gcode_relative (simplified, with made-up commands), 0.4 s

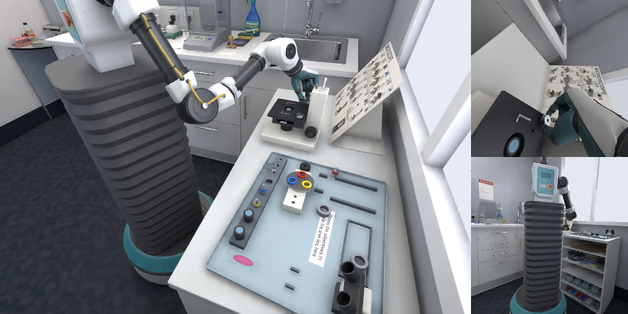R 484 -413 959, 8 -37 -92, 98 21 0, 7, tips 14 31 124, 16 62 125, 7 45 63, -10 43 56, -22 42 51. Base. Camera -228 -880 1382, 48 60 -65, 77 -64 -3

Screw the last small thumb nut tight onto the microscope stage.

G91 G1 X2.4 Y-1.2 Z-0.4 A0.2 B0.0 C-45.4 S0.0
